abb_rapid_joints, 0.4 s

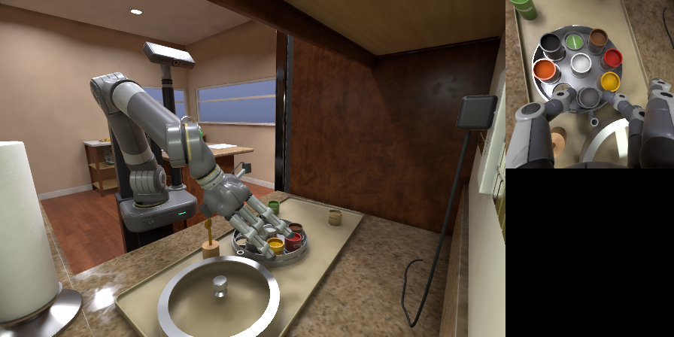R joints 38 27 45 96 -2 66 -24, 638 112 76, 12 53 -84, 99 -3 12, 46, tips 0 -36 176, 30 108 170, 0 33 178, -30 94 176. Torso joints 634. Camera 1065 -210 371, -77 59 -24, 61 79 -1
MoveAbsJ [37.7,27.4,44.7,95.6,-2.3,66.1,-24.3], vmax, fine, tool0;
g_MoveTo 45.9;
Set_thumb [0.0,-35.9,175.6];
Set_index [30.3,108.2,170.2];
Set_middle [0.0,33.3,177.8];
Set_ring [-30.3,94.3,175.9];
Set_torso [633.9];

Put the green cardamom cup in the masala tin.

MoveAbsJ [34.6,13.7,44.4,105.4,6.6,57.2,-6.0], vmax, fine, tool0;
g_MoveTo 52.7;
Set_thumb [0.0,-39.5,175.5];
Set_index [30.3,120.6,160.9];
Set_middle [0.0,37.0,177.7];
Set_ring [-30.3,119.2,161.0];
